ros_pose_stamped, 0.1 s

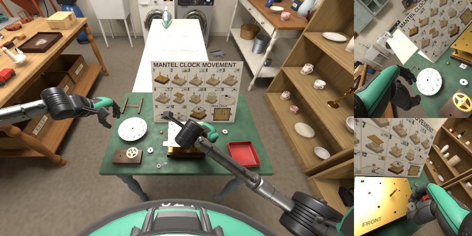R 369 -89 969, 1 1 -100, 72 -69 0, 20, tips 15 29 125, 24 64 126, 6 64 126, -10 40 66, -21 39 60. L 426 253 1031, 0 1 -100, -97 25 0, 36, tips 15 -21 124, 23 -72 125, 6 -72 125, -10 -40 66, -22 -40 60. Base. Head 0 52. Camera 77 2 1488, 62 0 -78, 0 -100 0
right_pose: {position: {x: 0.3686, y: -0.0886, z: 0.9690}, orientation: {x: -0.919, y: -0.394, z: -0.008, w: 0.004}}
right_gripper: {position: 0.0202}
right_thumb: {thumb_x: 0.0150, thumb_y: 0.0286, thumb_z: 0.1247}
right_index: {index_x: 0.0238, index_y: 0.0635, index_z: 0.1258}
right_middle: {middle_x: 0.0063, middle_y: 0.0643, middle_z: 0.1259}
right_ring: {ring_x: -0.0098, ring_y: 0.0399, ring_z: 0.0662}
right_little: {little_x: -0.0214, little_y: 0.0391, little_z: 0.0598}
left_pose: {position: {x: 0.4264, y: 0.2533, z: 1.0311}, orientation: {x: -0.612, y: 0.790, z: 0.001, w: 0.004}}
left_gripper: {position: 0.0358}
left_thumb: {thumb_x: 0.0151, thumb_y: -0.0213, thumb_z: 0.1240}
left_index: {index_x: 0.0235, index_y: -0.0720, index_z: 0.1254}
left_middle: {middle_x: 0.0063, middle_y: -0.0721, middle_z: 0.1253}
left_ring: {ring_x: -0.0097, ring_y: -0.0404, ring_z: 0.0659}
left_little: {little_x: -0.0217, little_y: -0.0395, little_z: 0.0595}
base: {forward: 0.0000, left: 0.0000, turn_left: 0.000}
head: {pan: 0.001, tilt: 0.899}

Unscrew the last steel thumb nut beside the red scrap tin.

right_pose: {position: {x: 0.3677, y: -0.0897, z: 0.9687}, orientation: {x: -0.917, y: -0.398, z: -0.006, w: 0.000}}
right_gripper: {position: 0.0047}
right_thumb: {thumb_x: 0.0160, thumb_y: 0.0356, thumb_z: 0.1227}
right_index: {index_x: 0.0228, index_y: 0.0605, index_z: 0.1248}
right_middle: {middle_x: 0.0063, middle_y: 0.0613, middle_z: 0.1239}
right_ring: {ring_x: -0.0098, ring_y: 0.0409, ring_z: 0.0642}
right_little: {little_x: -0.0208, little_y: 0.0389, little_z: 0.0594}
left_pose: {position: {x: 0.4264, y: 0.2526, z: 1.0317}, orientation: {x: -0.612, y: 0.790, z: 0.001, w: 0.005}}
left_gripper: {position: 0.0356}
left_thumb: {thumb_x: 0.0152, thumb_y: -0.0213, thumb_z: 0.1240}
left_index: {index_x: 0.0234, index_y: -0.0723, index_z: 0.1249}
left_middle: {middle_x: 0.0062, middle_y: -0.0719, middle_z: 0.1252}
left_ring: {ring_x: -0.0098, ring_y: -0.0405, ring_z: 0.0661}
left_little: {little_x: -0.0216, little_y: -0.0395, little_z: 0.0596}
base: {forward: 0.0000, left: 0.0002, turn_left: 0.001}
head: {pan: 0.000, tilt: 0.898}
